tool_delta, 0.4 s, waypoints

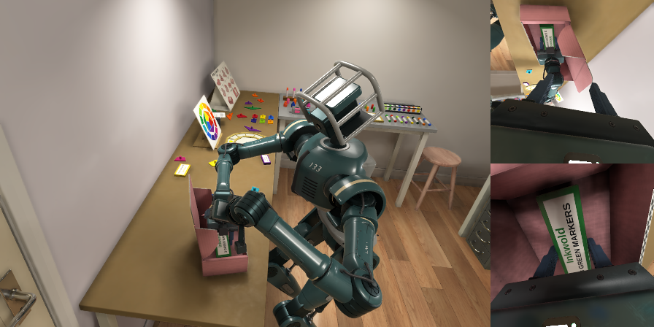R -47 894 873, 0 100 0, 99 0 17, 56. L -40 599 679, -36 70 62, -92 -36 -14, 70. Base. Camera 916, 2 52 85, 100 -5 0

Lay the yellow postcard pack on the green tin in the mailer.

R500500500500500500513 L500500500 B500500500
